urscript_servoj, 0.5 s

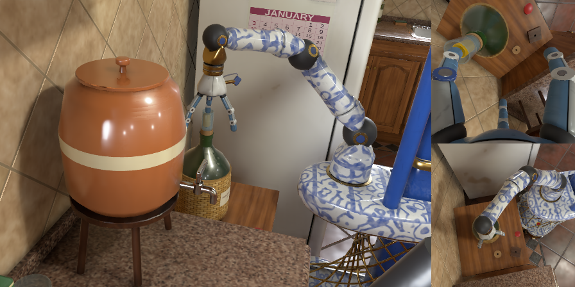R joints 2 40 56 57 -32 96 -62, 542 219 399, 0 1 -100, -23 97 1, 142, tips 0 -82 147, 71 41 146, -71 41 147. Torso joints 455. Base. Camera 343 1416 959, 13 -88 -47, -98 -18 8
servoj([0.0434, 0.6921, 0.9697, 0.9924, -0.5523, 1.6834, -1.0796])
rq_move(0)
set_thumb([0.000, -0.082, 0.147])
set_index([0.071, 0.041, 0.146])
set_middle([-0.071, 0.041, 0.147])
set_torso([0.455])
set_base([0.000, 0.000, 0.0000])

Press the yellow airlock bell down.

servoj([0.0627, 0.6978, 0.9993, 1.0196, -0.5684, 1.6682, -1.0629])
set_index([0.071, 0.041, 0.147])
set_middle([-0.071, 0.041, 0.146])
